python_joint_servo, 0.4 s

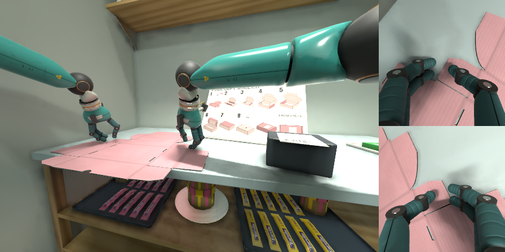R joints 112 19 -72 71 -125 76 19, 626 134 827, 50 13 -86, -41 -84 -36, 21, tips 0 -19 145, 12 18 147, -12 20 146. L joints 103 94 -90 88 -97 45 -35, 630 501 825, 50 11 -86, 46 -88 15, 21, tips 0 19 146, 12 -18 146, -12 -20 147. Torso joints 365. Base. Head 14 8. Camera 182 21 947, 96 24 -14, 24 -97 0
right.servo_j([1.954, 0.325, -1.250, 1.236, -2.177, 1.326, 0.331])
right.gripper.move(0.021)
right.move_thumb(0.000, -0.019, 0.145)
right.move_index(0.012, 0.018, 0.147)
right.move_middle(-0.012, 0.020, 0.146)
left.servo_j([1.801, 1.643, -1.575, 1.534, -1.690, 0.792, -0.603])
left.gripper.move(0.021)
left.move_thumb(0.000, 0.019, 0.146)
left.move_index(0.012, -0.018, 0.146)
left.move_middle(-0.012, -0.020, 0.147)
torso.move(0.365)
base.move(0.000, 0.000, 0.000)
head.move(0.244, 0.140)

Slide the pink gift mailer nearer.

right.servo_j([1.951, 0.338, -1.252, 1.254, -2.179, 1.330, 0.337])
right.gripper.move(0.024)
right.move_middle(-0.012, 0.025, 0.150)
left.servo_j([1.801, 1.641, -1.575, 1.541, -1.693, 0.793, -0.594])
left.gripper.move(0.023)
left.move_index(0.012, -0.018, 0.147)
left.move_middle(-0.012, -0.023, 0.149)
